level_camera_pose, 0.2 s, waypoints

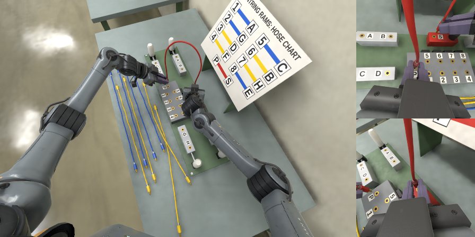R 82 684 436, 13 59 80, 99 1 -16, 14. L -69 684 479, 69 71 15, 18 3 -98, 14. Base. Camera 792, 0 93 36, 100 0 0
R521671359513559580599501484014 L483671370569571515518503402014 B500500500

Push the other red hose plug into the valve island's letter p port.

R521671359513559580599501484000 L483671370569571515518503402000
